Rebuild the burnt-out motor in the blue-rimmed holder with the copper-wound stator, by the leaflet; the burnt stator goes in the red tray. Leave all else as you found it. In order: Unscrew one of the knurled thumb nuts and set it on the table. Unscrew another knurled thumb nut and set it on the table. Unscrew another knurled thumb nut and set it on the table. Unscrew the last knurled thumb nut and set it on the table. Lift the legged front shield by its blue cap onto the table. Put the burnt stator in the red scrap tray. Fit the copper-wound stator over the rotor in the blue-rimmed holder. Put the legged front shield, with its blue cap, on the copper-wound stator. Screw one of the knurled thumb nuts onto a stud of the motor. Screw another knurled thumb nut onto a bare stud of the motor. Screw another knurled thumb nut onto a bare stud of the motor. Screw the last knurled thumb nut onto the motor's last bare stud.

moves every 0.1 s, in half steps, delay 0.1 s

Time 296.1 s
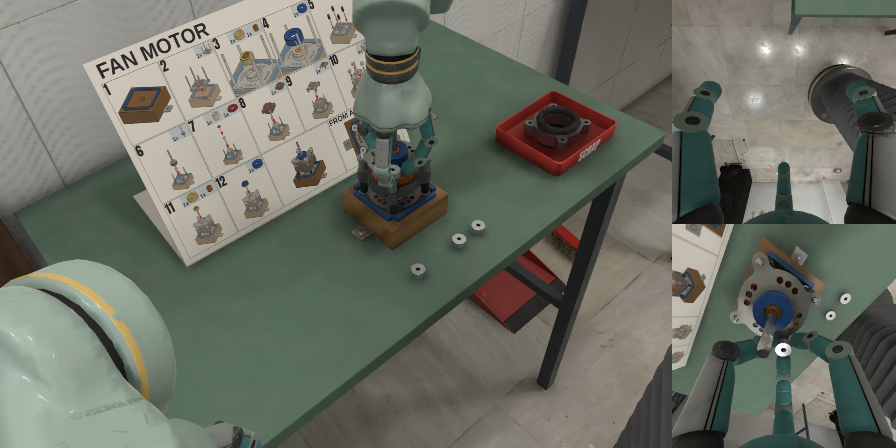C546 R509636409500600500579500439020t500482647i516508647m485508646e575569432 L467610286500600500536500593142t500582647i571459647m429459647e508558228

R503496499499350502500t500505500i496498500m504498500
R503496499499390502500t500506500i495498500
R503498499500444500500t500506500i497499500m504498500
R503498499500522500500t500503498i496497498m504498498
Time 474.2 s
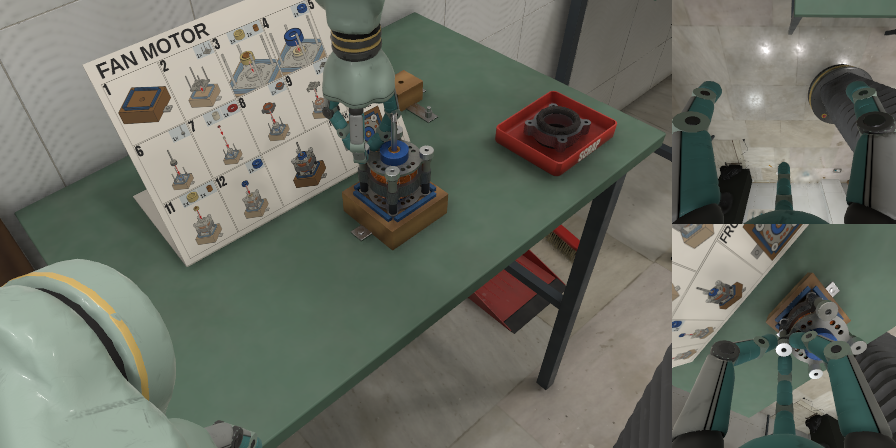C546 R499636422500600500584500446018t500483646i515507647m486509646e570568426 L467610286500600500536500593142t500582647i571459647m429459647e508558228

R503496499502346501500
R503496499502342501500
R503496499500366500500t500503501i499500500m502498501
R503498499500412500500t500499501
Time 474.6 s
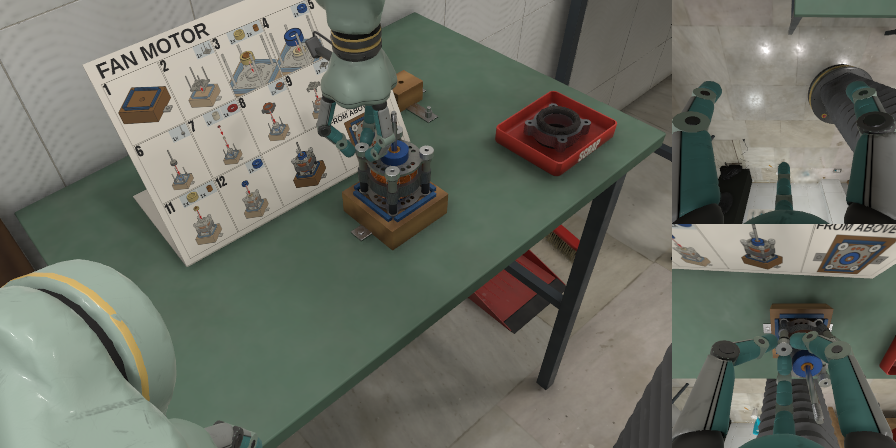C546 R499636422500600500597500525018t500483646i515508647m485509646e570567426 L467610286500600500536500593142t500582647i571459647m429459647e508558228

R503498499500484500500m503498501
R503498499500558500500t500502498i496498498m502499498
R503498499499612502500t500507497i492495496m507497496
R503498499499642502500t500509496i489493494m510494494
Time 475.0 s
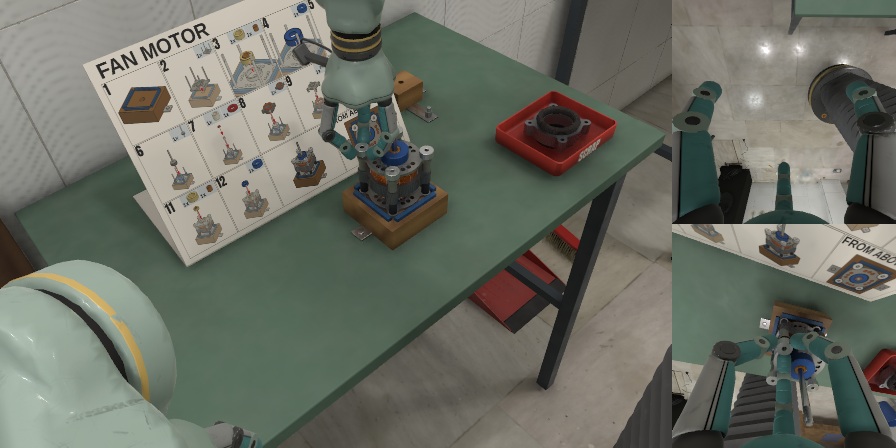C546 R499636422500600500595500532016t500484646i514508646m487508646e569567426 L467610285500600500536500593142t500582647i571459647m429459647e508558228

R503498499500654500500t500509496i488494494m510493494
R503496499500658500500i487494494m510493494
R503496499500634500500t500504498i494497497m505497497
R503496499500588500500t500499500i501500500m500501500
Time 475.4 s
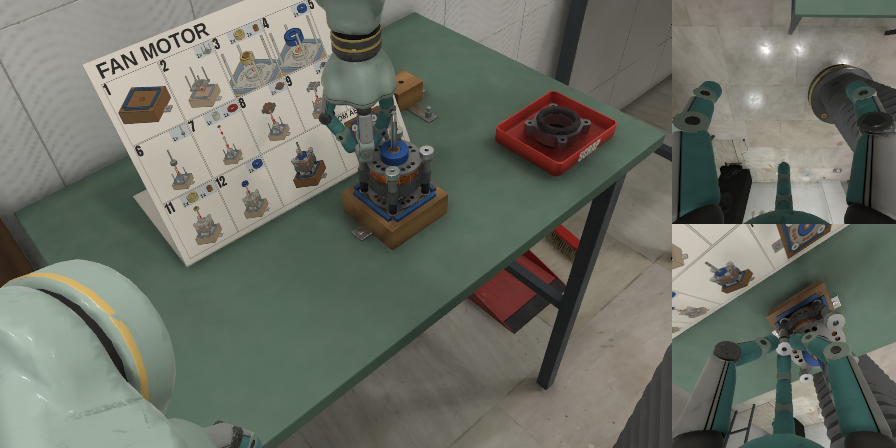C546 R499636422500600500588500452014t500485646i514507646m487507646e570568426 L467610286500600500536500593142t500582647i571459647m429459647e508558228

R503498499500518500500t500498500i502501500m499501500
R504498500500444500500t500499500
R504498500500388500500
R503498499500358500500
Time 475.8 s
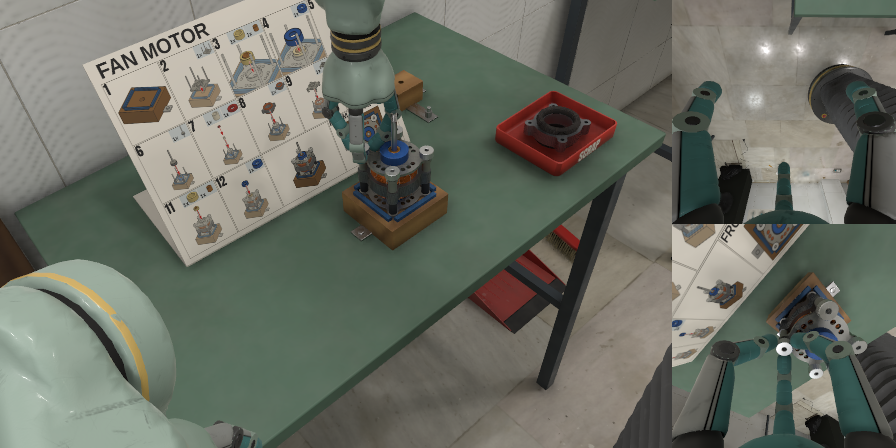C546 R499636422500600500584500446018t500483646i516508646m486509646e569569426 L467610286500600500536500593142t500582647i571459647m429459647e508558228

R503498499500346500500
R503496499500342500500
R503496499500366500500t500503501i496498501m503498501
R503496499500412500500m499501501
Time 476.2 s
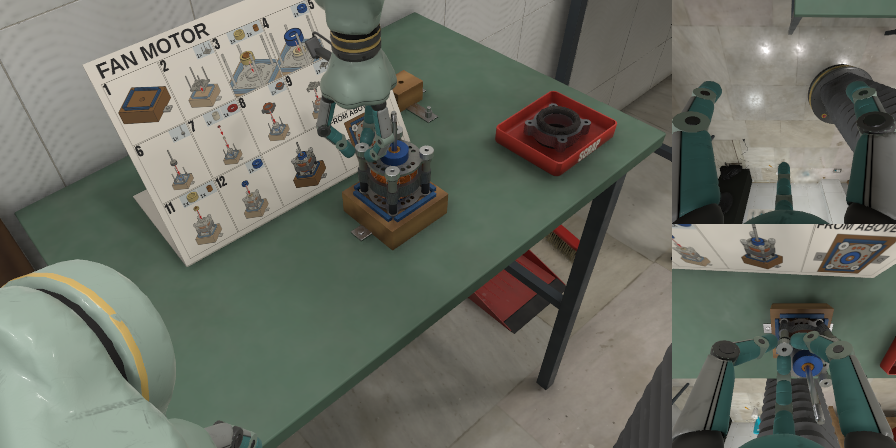C546 R499636422500600500597500525018t500483646i516508646m485508646e569568426 L467610286500600500536500593142t500582647i571459647m429459647e508558228

R503498499500482500500t500504500i499500500
R503498499500556500500t500502498i496497497m505497497
R504500498500612500500t500506497i492494495m510494495
R504498498500644500500t500509495i487491492m513492493
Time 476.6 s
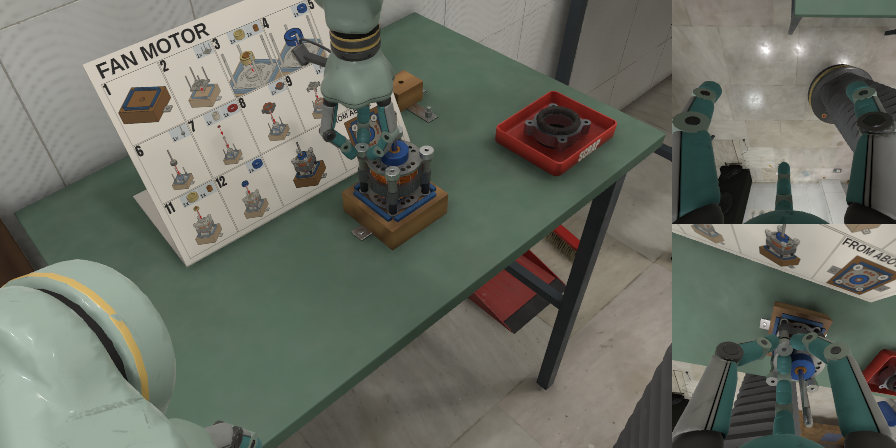C546 R499636422500600500597500523015t500485646i514508647m487509646e569567426 L467610286500600500536500593142t500582647i571459647m429459647e508558228

R503496499499654502500
R503496499499658502500i487493493m510492494
R503496499500634500500t500504498i493497497m505496497
R503496499500588500500t500500501i500500501m499500500
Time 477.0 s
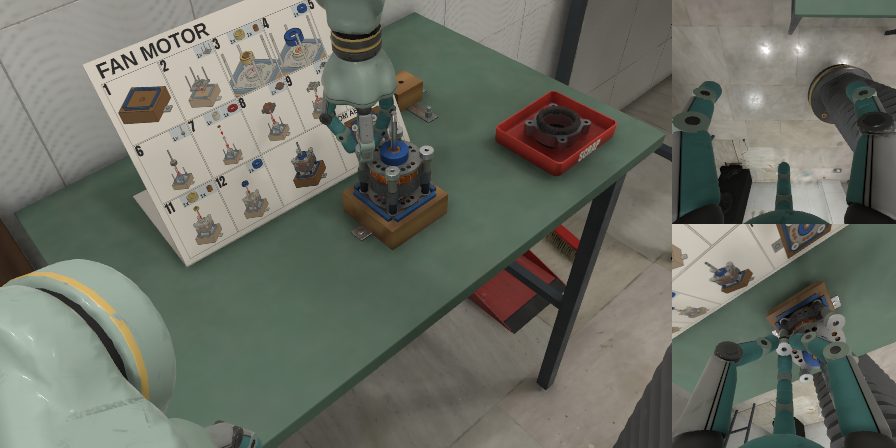C546 R499636422499600500583500444014t500485646i514507646m487508646e570569427 L467610286500600500536500593142t500582647i571459647m429459647e508558228

R503496499500518500500t500498500i501501500m499501500
R503498499500444500500t500498500i502501500m498501500
R504498500500388500500i501501499
R503498499502356501500
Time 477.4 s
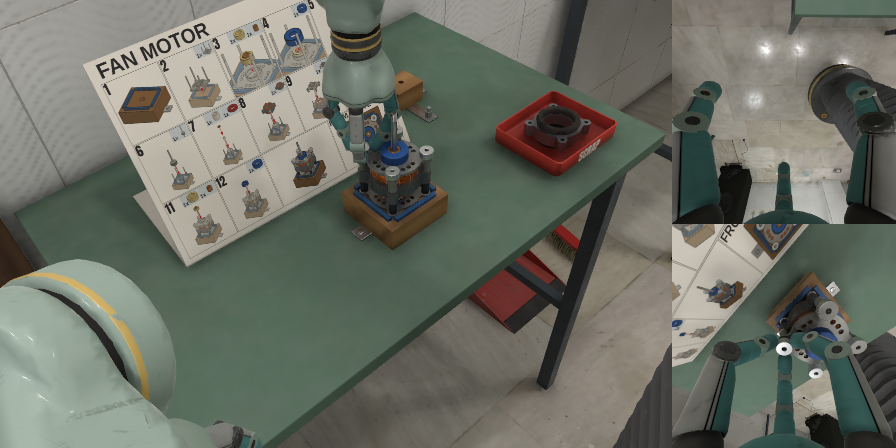C546 R499636422500600500584500445019t500483647i516509647m486510646e570569426 L467610286500600500536500593142t500582647i571459647m429459647e508558228

R503498499502344501500
R504498498502342501500
R504496498500368500500t500505500i496498500m503497500
R503496499500414500500
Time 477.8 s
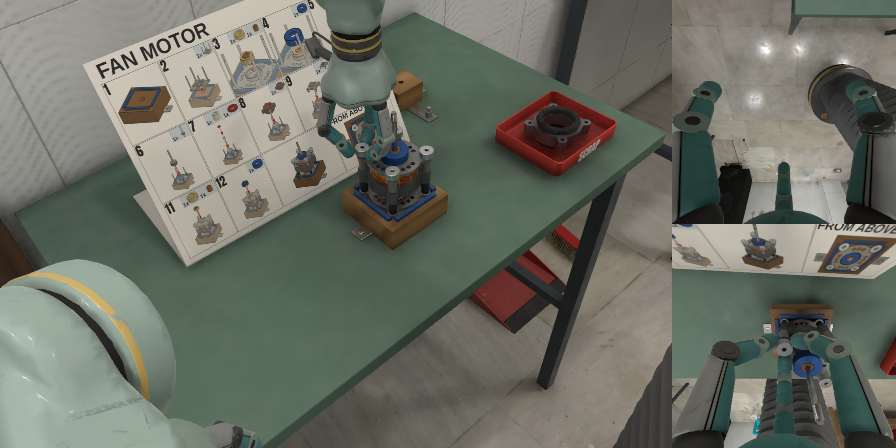C546 R499636422500600500597500525019t500483647i516508646m485510646e570568426 L467610286500600500536500593142t500582647i571459647m429459647e508558228

R503496499500484500500t500501500i498500500m503497500
R503498499500556500500t500503499i497499499m502499499
R504498498500612500500t500506497i493496496m507496496
R503498499500642500500t500508496i491494495m509495495
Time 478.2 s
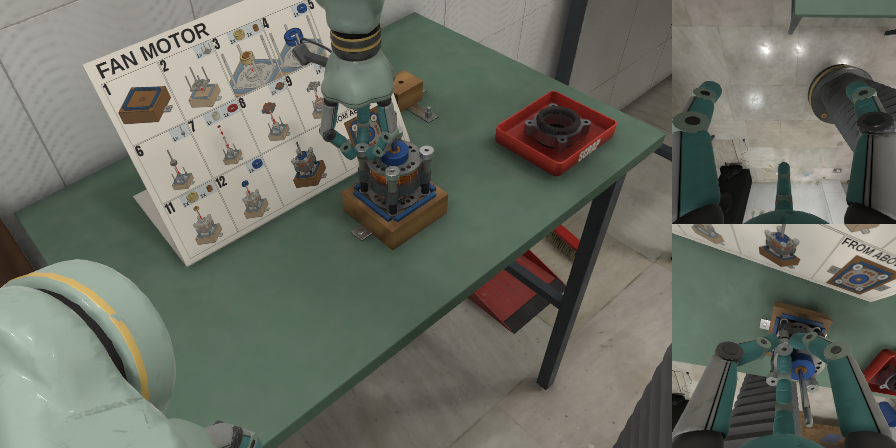C546 R499636422500600500595500532016t500484647i515508647m487509647e569567426 L467610286500600500536500593142t500582647i571459647m429459647e508558228

R503498499500654500500t500508496i490495495m509494495
R503498499500658500500t500509496i488495494m509493495e494504494
R504496498500634500500t500504498i494498497m504496497
R504496498500588500500t500499500i501500500m500499500
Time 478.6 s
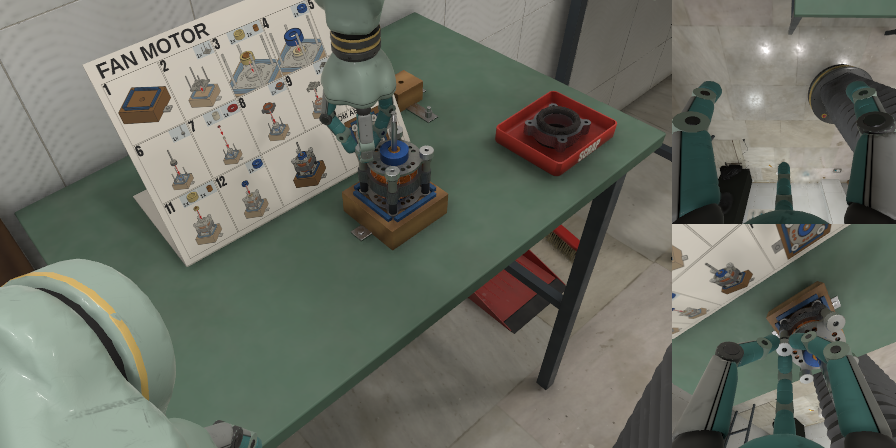C546 R499636422500600500588500452014t500486646i514507646m487509646e569568426 L467610286500600500536500593142t500582647i571459647m429459647e508558228

R504496498500516500500t500498500i502501500m499501500
R503496499500444500500t500498500i502502500m498501500
R503498499500388500500i501502500m498501500
R503498499500358500500
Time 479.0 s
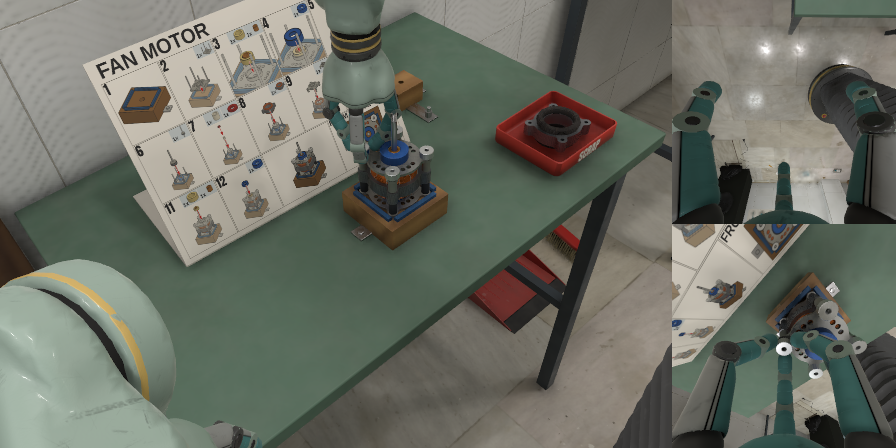C546 R499636422500600500584500446019t500483647i517508647m486510646e569568426 L467610286500600500536500593142t500582647i571459647m429459647e508558228

R503498499500346500500
R503496499499342502500t500499500
R503496499499366502500t500505500i495498500m503497500
R503498499500412500500
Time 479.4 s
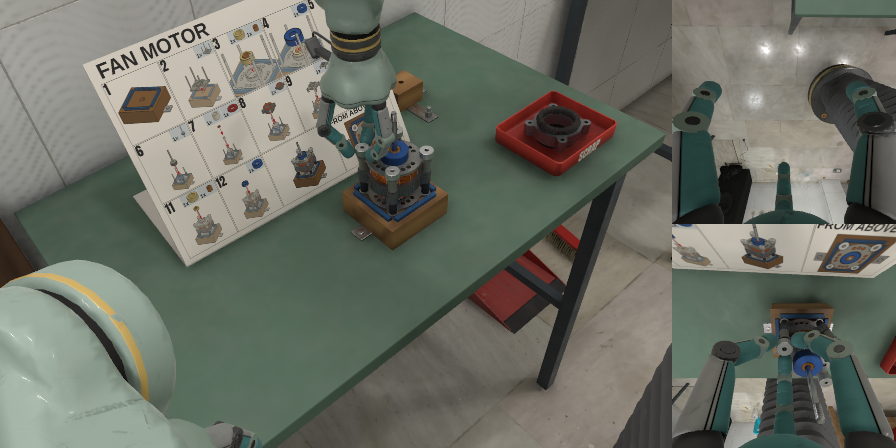C546 R499636422500600500597500525020t500482647i517509647m485510646e569567426 L467610285500600500536500593142t500582647i571459647m429459647e508558228

R504498500500482500500t500506500i495498500m504497500
R504498500500556500500t500503498i497498498m503498498
R504498500500612500500t500506496i493495495m508496495
R504500500500644500500t500510494i488493493m512493493
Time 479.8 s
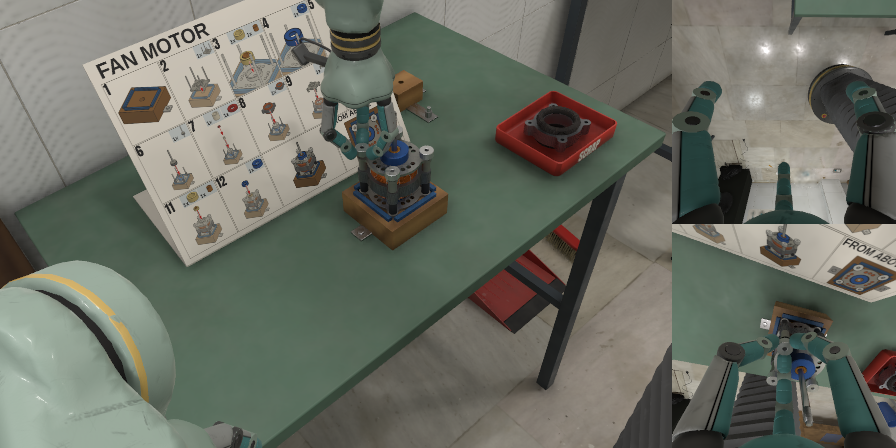C546 R499636422500600500597500524015t500485647i514507647m487508646e569567426 L467610285500600500536500593142t500582647i571459647m429459647e508558228

R503498499500652500500i487494493
R504498498500648500500t500510495
R504496498500620500500i487496494
R504496498500576500500m510492494
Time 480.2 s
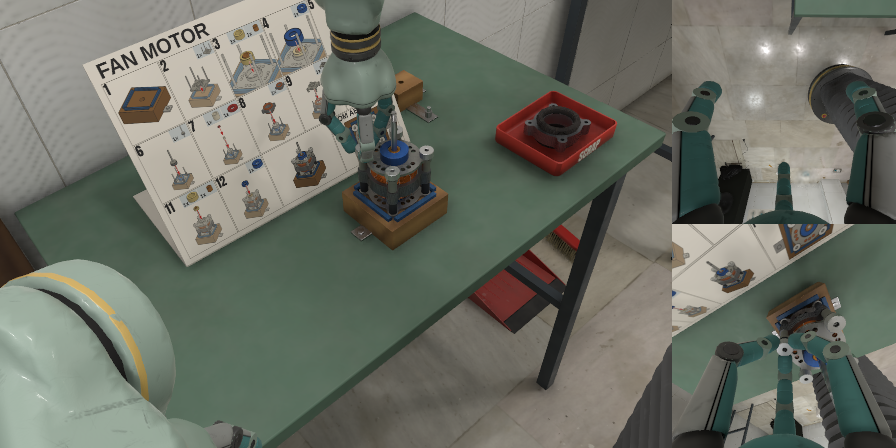C546 R498636422500600500585500447014t500485646i514506646m488509646e569568426 L467610286500600500536500593142t500582647i571459647m429459647e508558228

R504496498500538500500
hold
Rt500508496i489497495m508493495
Rt500510495i488496494m510493494
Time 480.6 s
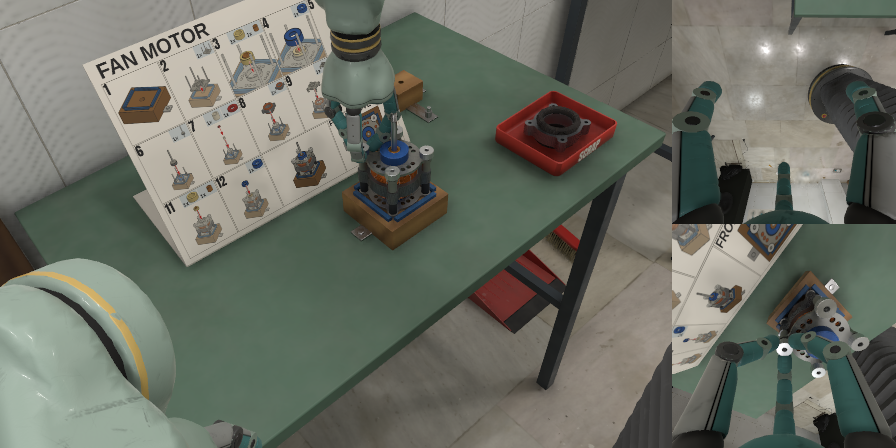C546 R499636422500600500575500434014t500485646i514506646m487508646e570568426 L467610286500600500536500593142t500582647i571459647m429459647e508558228

Ri487495494m510492494
Rt500505498i493498497m505496497
Rt500500501i500500501m500501500
R504496498500476500500t500499500i501501500m499501500
R504498498500438500500t500498500i502501500m498501500
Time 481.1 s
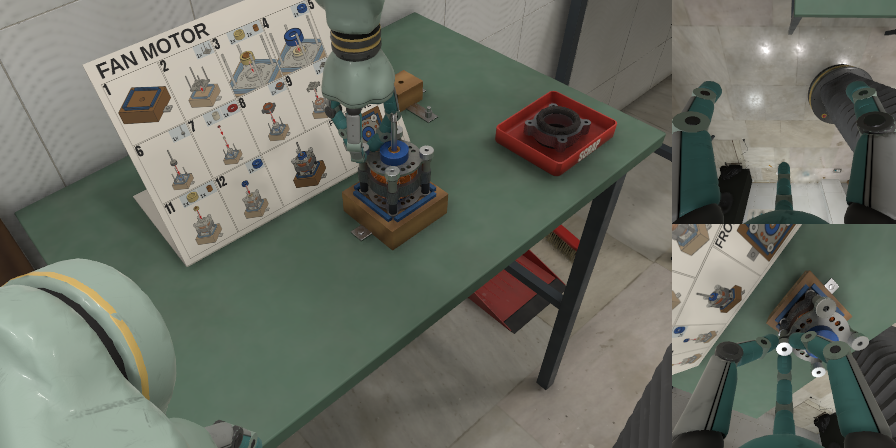C546 R499636422500600500577500436017t500483647i515507647m486509646e570568426 L467610286500600500536500593142t500582647i571459647m429459647e508558228

R503498499500396500500t500499499i501501499
R503498499500368500500
R503498499500352500500
R503498499502344501500
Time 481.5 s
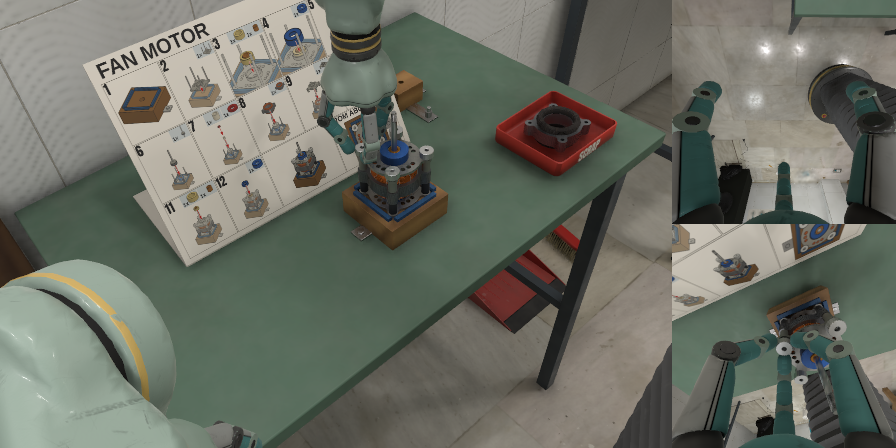C546 R499636422500600500599500483019t500482647i516508646m485509646e569568426 L467610286500600500536500593142t500582647i571459647m429459647e508558228

R503496499502366501500t500505500i496499500m503498500
R503496499500412500500
R503498499500484500500t500505500i498500500m503497500
R503498499499558502500t500502498i497498498m503498498
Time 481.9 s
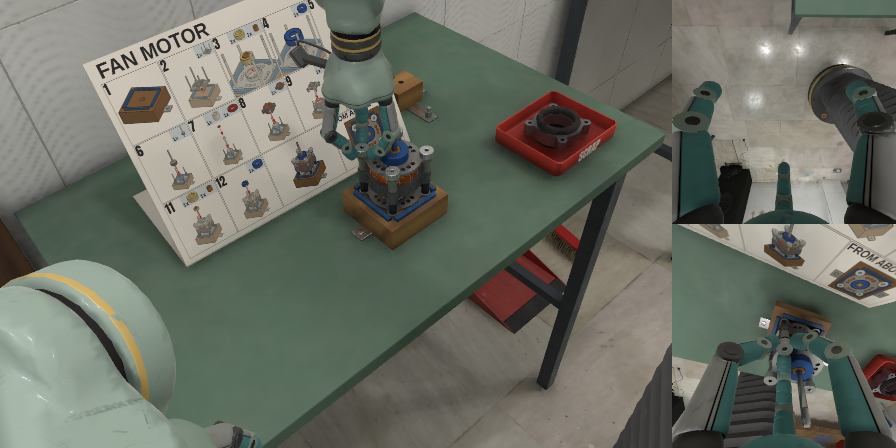C546 R499636422500600500588500547017t500485647i515509647m485508647e569567426 L467610286500600500536500593142t500582647i571459647m429459647e508558228

R504498500499612502500t500506496i492494495m508496495
R504498500500642500500t500508496i489493494m511494494
R504498500498654499500t500508496
R504496500500658500500t500509496i488495494m510494495
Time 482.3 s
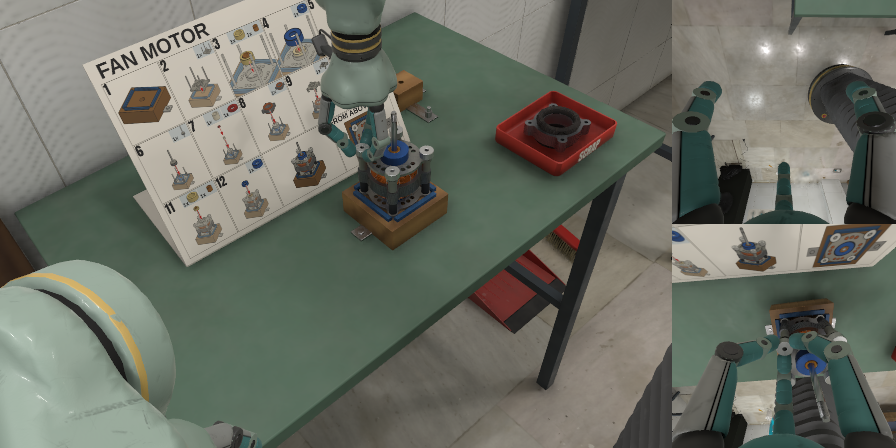C546 R499636421500600500598500482014t500485646i515507646m487508646e569568426 L467610286500600500536500593142t500582647i571459647m429459647e508558228

R504496500500634500500t500505498i494497497m505497497
R504496500500588500500t500499500i500500501m499500500
R504498500500518500500t500498500i501501500m499501500
R503498499500444500500i501501500m499501500
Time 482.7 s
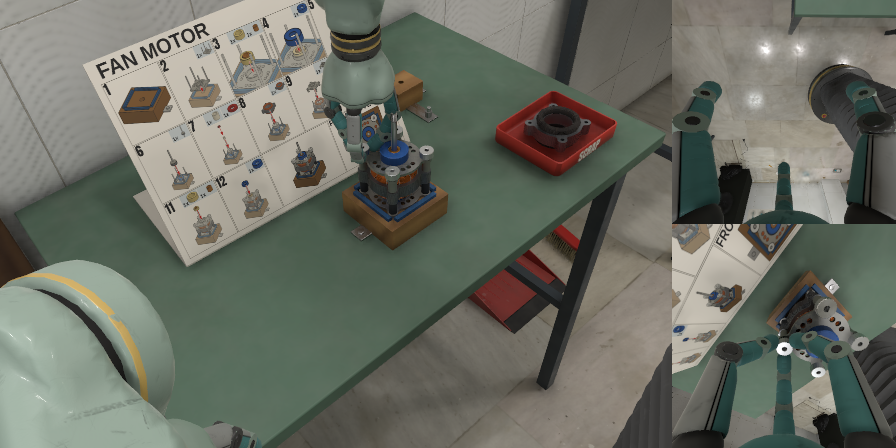C546 R499636422500600500574500433017t500484647i515507647m486508646e570568426 L467610286500600500536500593142t500582647i571459647m429459647e508558228

R503498499500388500500
R503498499500358500500
R503498499500346500500
R504498498500342500500
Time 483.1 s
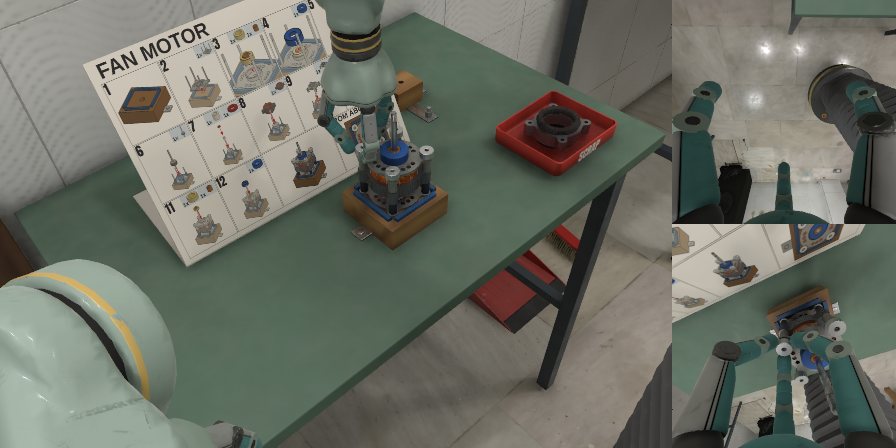C546 R499636422500600500600500493019t500483647i516508646m485509646e569568426 L467610286500600500536500593142t500582647i571459647m429459647e508558228

R504496498500366500500i496499500m503498500
R503496499501412503500m499500500
R503496499499482502500i499500500m499500500
R503498499500556500500t500504498i495497497m504498498
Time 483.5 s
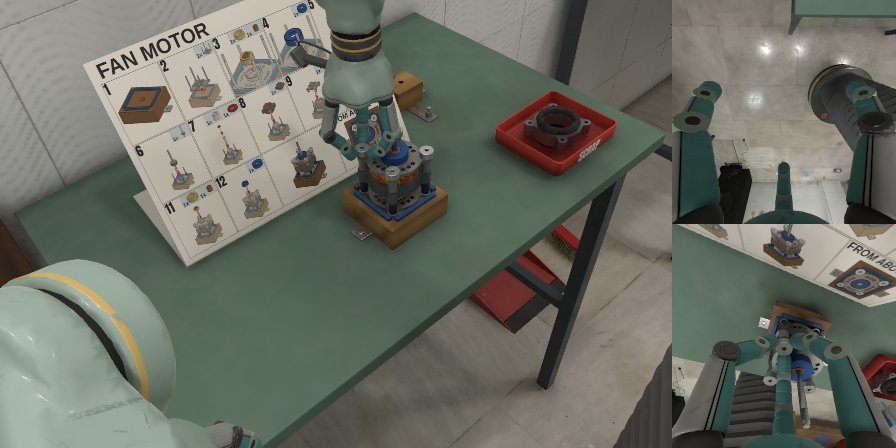C546 R499636422500600500588500547018t500483647i514509647m485508646e569567426 L467610286500600500536500593142t500582647i571459647m429459647e508558228

R503498499500612500500t500507497i492495495m509496496
R503498499500642500500t500504498i495497497m505497498
R503496499500654500500t500504499i494497497m504496498
R503496499500660500500t500505498i493497496m505495497
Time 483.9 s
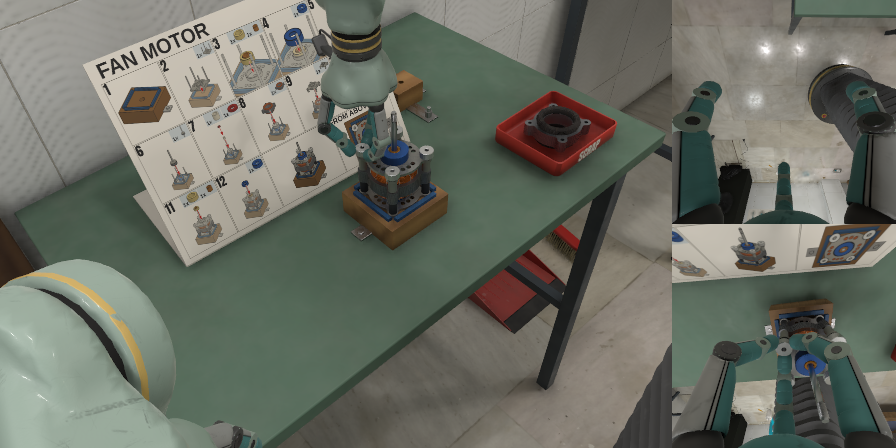C546 R499636422500600500600500493015t500485646i514508646m487509646e569568426 L467610286500600500536500593142t500582647i571459647m429459647e508558228

R503496499500634500500t500503499i496498498m503497498
R503496499500588500500t500500499i500500501m501500500
R503496499500516500500t500499500i501500500m499501500
R504498498500444500500
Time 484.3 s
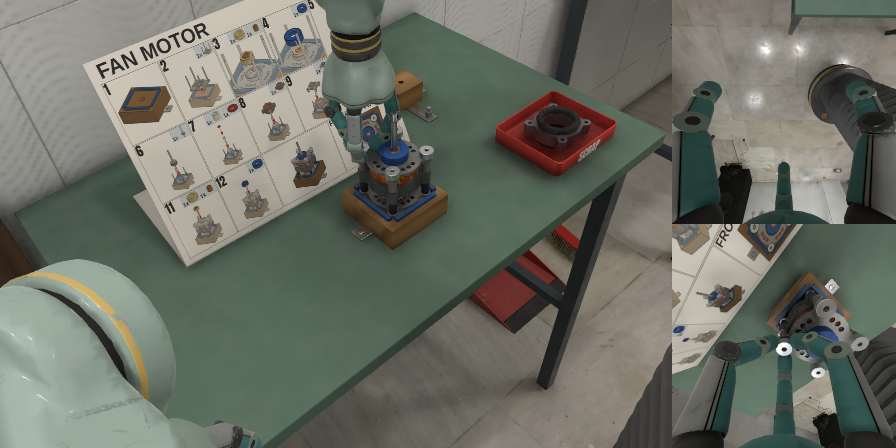C546 R499636422500600500574500433017t500484646i515507647m487509646e570568426 L467610286500600500536500593142t500582647i571459647m429459647e508558228

R504498498500388500500
R503498499500358500500
R503498499500346500500
R503498499500342500500
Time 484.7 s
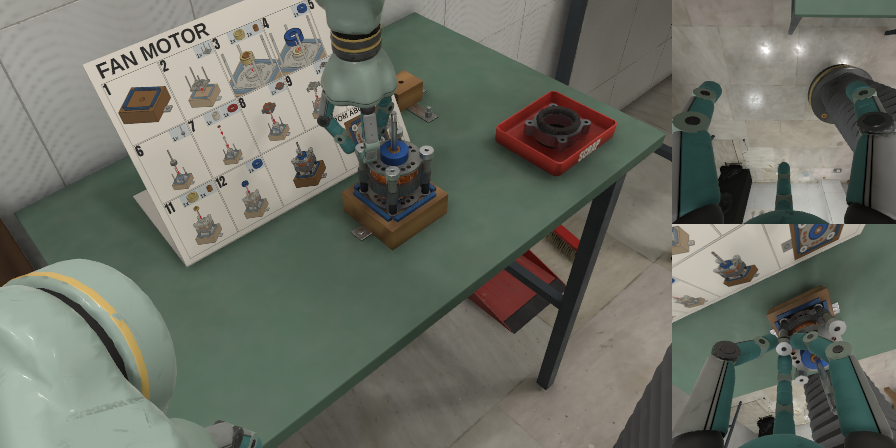C546 R499636422500600500598500483018t500483646i515508646m486509646e569568426 L467610286500600500536500593142t500582647i571459647m429459647e508558228

R503496499500366500500t500499500i496498500m498500500
R503496499499412502500t500501500i499499500m500499500
R503496499499482502500t500505498i494497497m505496498
R504498498500556500500t500508496i490494494m510494495
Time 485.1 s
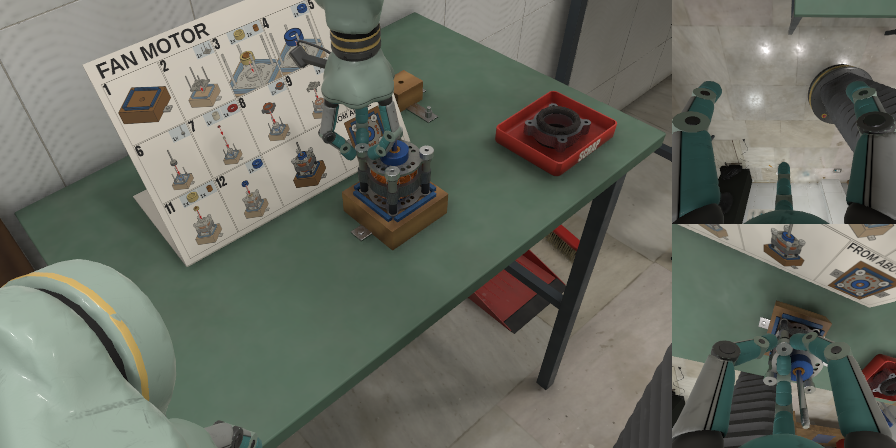C546 R499636422500600500588500547018t500483646i514508647m485508646e569567426 L467610286500600500536500593142t500582647i571459647m429459647e508558228

R504498498500612500500t500506498i493496496m507496497
R504496498500644500500t500505498
R504496498500656500500t500505498i492497496
R504496498500660500500t500506497i490496495m507495496
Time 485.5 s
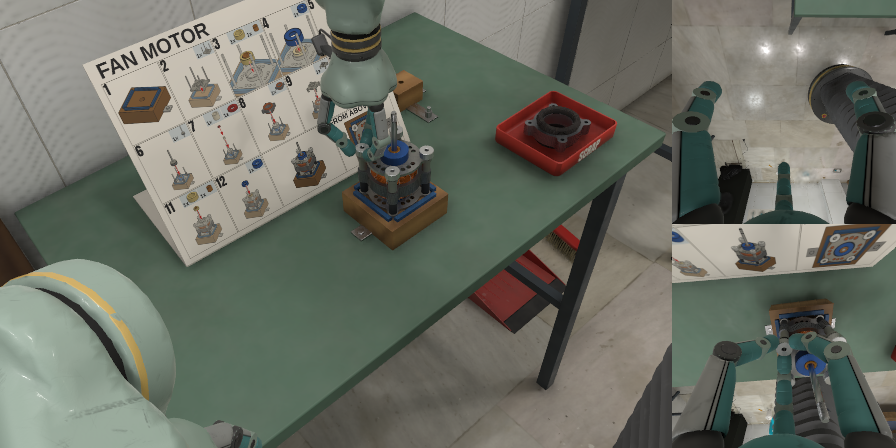C546 R499636422500600500600500493015t500485646i514507646m487508645e570568426 L467610286500600500536500593142t500582647i571459647m429459647e508558228

R503498499500634500500t500503499i495498498m503497498
R503496499500586500500t500501500i500501500m499500500
R504496498500516500500t500499500i501501500
R504498498500444500500
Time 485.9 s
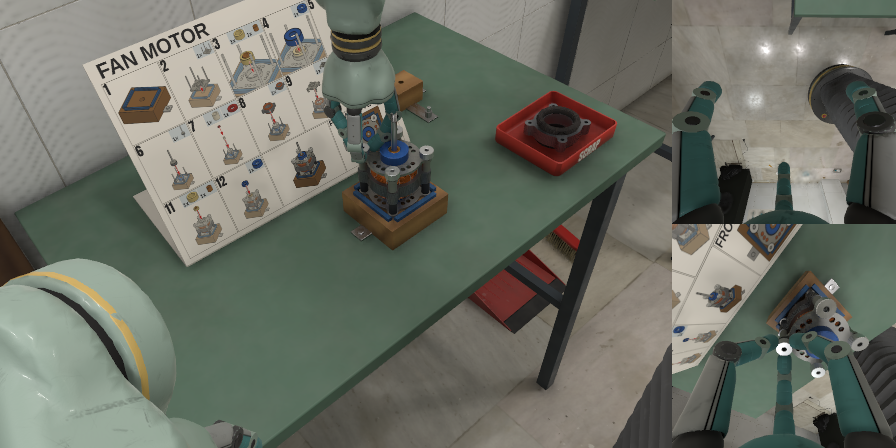C546 R499636422499600500574500433017t500484646i515507646m486509646e570569427 L467610286500600500536500593142t500582647i571459647m429459647e508558228

R503498499500388500500
R503498499500358500500
R503498499502346501500m500501500
R503496499502342501500m501501500
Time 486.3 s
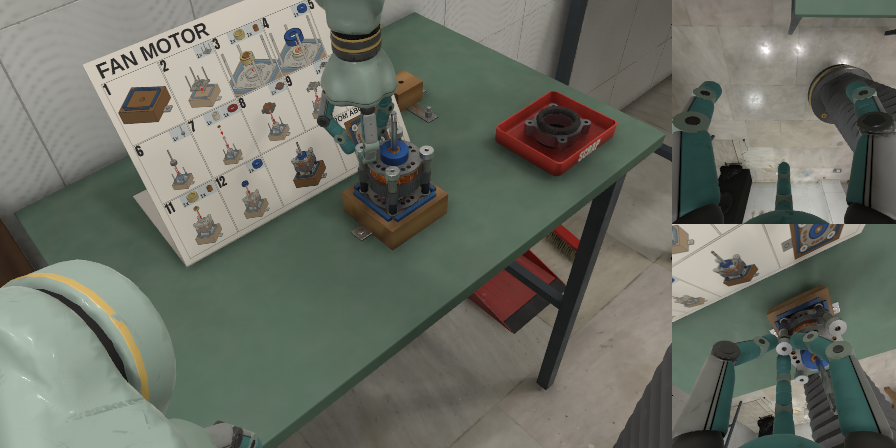C546 R499636422500600500600500493018t500483646i515509646m485508646e569568426 L467610285500600500536500593142t500582647i571459647m429459647e508558228

R503496499502366501500t500504501i501501501m498501501
R503496499500412500500t500501500i499500500m500499500
R503498499500482500500t500503498i494497497m505497498
R504498500500556500500t500506496i489494495m510494495
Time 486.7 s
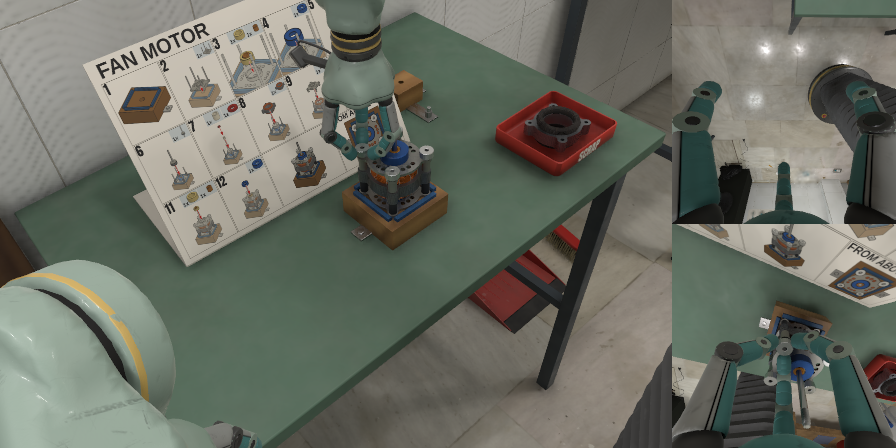C546 R499636422500600500588500547018t500484647i515509646m485508646e569567426 L467610285500600500536500593142t500582647i571459647m429459647e508558228

R503498499500612500500t500505497i493496496m507496496
R503496499500644500500m506497497
R503496499500656500500t500505498i493497497m506496497
R504496500499660502500t500506497i491496496m507495496e495502497
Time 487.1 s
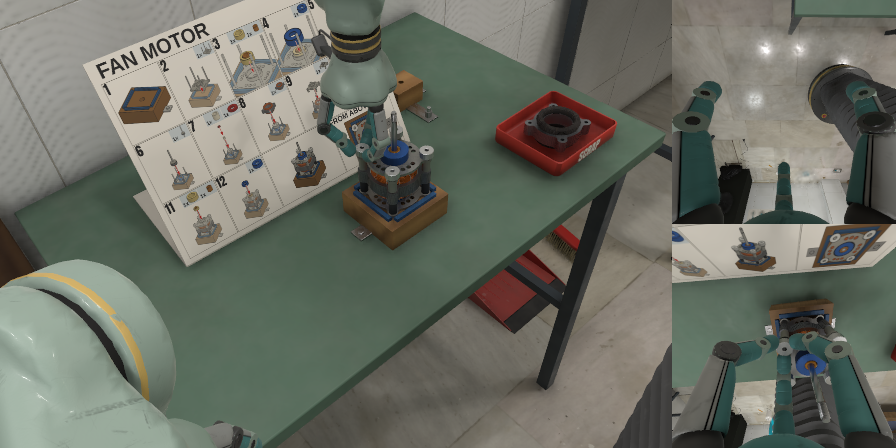C546 R499636422500600500600500493015t500485645i514507645m487508645e569568426 L467610286500600500536500593142t500582647i571459647m429459647e508558228

R504496500499634502500t500503499i495498498m504498498
R504496500500586500500t500500499i500501500m500501500
R503496499500516500500t500499500
R504496498500444500500
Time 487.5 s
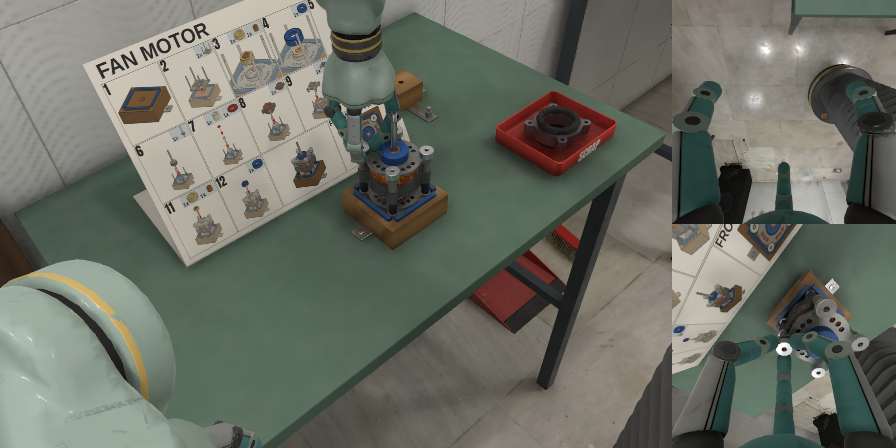C546 R499636422499600500574500433017t500484645i515507646m486509645e570568426 L467610286500600500536500593142t500582647i571459647m429459647e508558228

R504498498500388500500t500501500m501499500
R504498498500358500500i499499500
R503498499500344500500
R503498499500342500500
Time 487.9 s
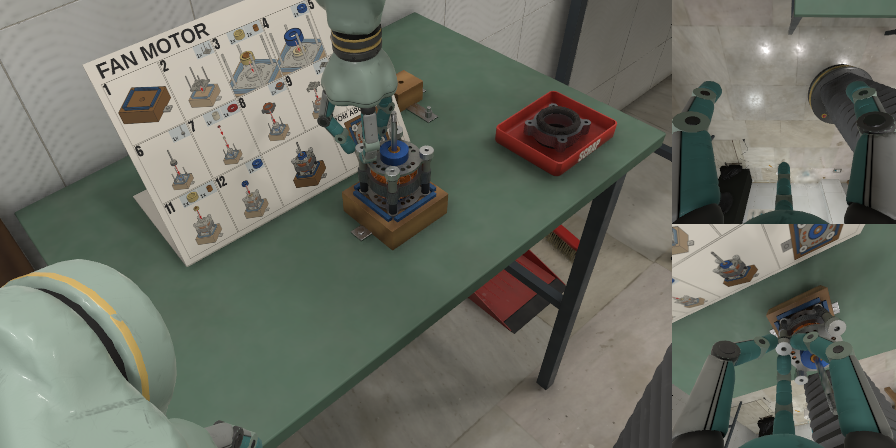C546 R499636422500600500598500482017t500483646i515508646m486508646e570567426 L467610286500600500536500593142t500582647i571459647m429459647e508558228

R503498499500366500500i498499499m502499499
R503498499502414501500t500504498i493497497m507497497
R503496499502482501500t500508496i489494494m511495494
R503496499500556500500t500506497i491494495m509496495
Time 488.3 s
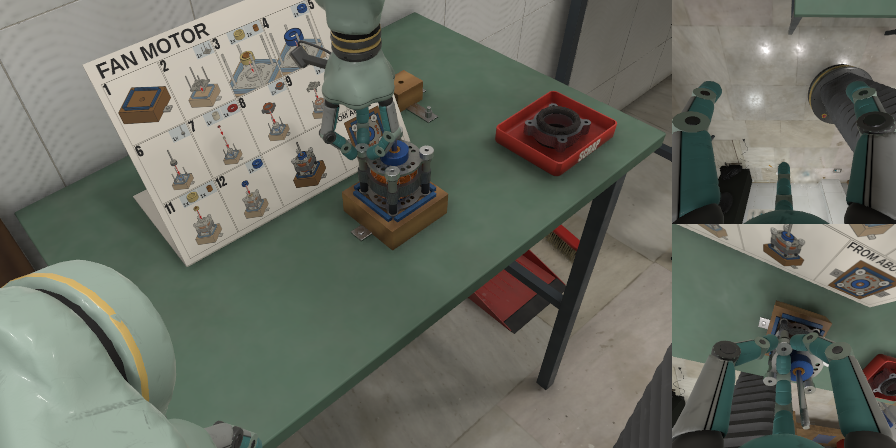C546 R499636422500600500588500547015t500484645i513509646m487507645e569566426 L467610286500600500536500593142t500582647i571459647m429459647e508558228

R503496499500612500500i492493496m509496496
R503496499499644502500t500506498
R503496499499652502500i491494495m509494495
R503496499500648500500t500507497i490494494m509493495
